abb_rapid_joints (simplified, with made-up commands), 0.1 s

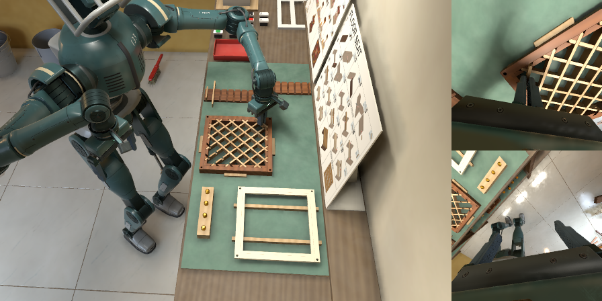R joints 128 66 -98 113 -65 108 -130, 360 -298 1188, 0 0 -100, 0 -100 0, 110. L joints 76 47 -86 90 -99 84 28, 500 252 910, 0 0 -100, -27 -96 1, 5. Torso joints 431. Base. Camera 972 -673 2057, -35 51 -79, 84 55 -2
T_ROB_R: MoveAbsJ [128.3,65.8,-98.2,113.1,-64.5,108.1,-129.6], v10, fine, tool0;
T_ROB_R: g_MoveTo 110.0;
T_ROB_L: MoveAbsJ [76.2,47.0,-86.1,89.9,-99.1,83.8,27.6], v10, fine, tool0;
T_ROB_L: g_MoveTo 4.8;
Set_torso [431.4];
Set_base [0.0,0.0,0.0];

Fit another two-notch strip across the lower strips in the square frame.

T_ROB_L: MoveAbsJ [76.0,47.0,-86.2,89.8,-99.2,83.5,27.6], v10, fine, tool0;
T_ROB_L: g_MoveTo 0.1;
Set_base [-0.1,-0.3,0.0];
